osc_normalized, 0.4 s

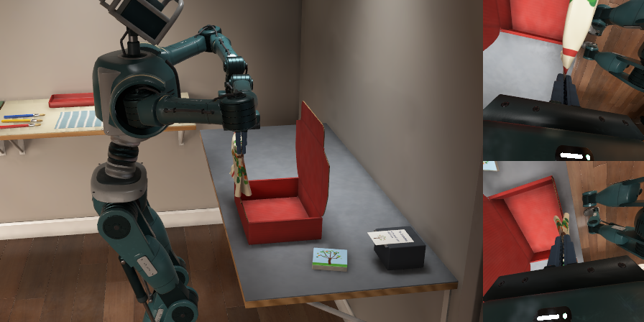R 342 -115 267, 0 1 -100, -100 0 0, 4. L 349 114 267, 0 0 -100, -100 1 0, 3. Base. Camera 108 -1984 996, 11 92 -38, 99 -13 -1

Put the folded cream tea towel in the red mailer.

[0.000, 0.000, 0.000, 0.000, 0.000, 0.000, 0.90, 0.000, 0.000, 0.000, 0.000, 0.000, 0.000, 0.90, -0.027, -0.277, -0.003]
